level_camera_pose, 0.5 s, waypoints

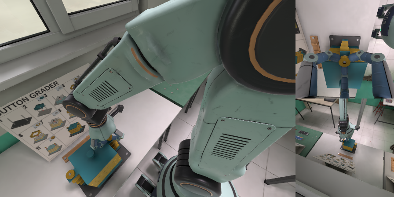R -158 485 193, -1 100 0, 38 0 -92, 23, tips 0 -20 132, 17 9 132, -16 9 131. Base. Camera 631, 0 77 64, 100 0 0
R460621298499600500538500408023t500500500i500500500m500500500 B500500500

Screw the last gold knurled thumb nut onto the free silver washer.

R460621298499600500436500424008t500503499i494498497m504497497
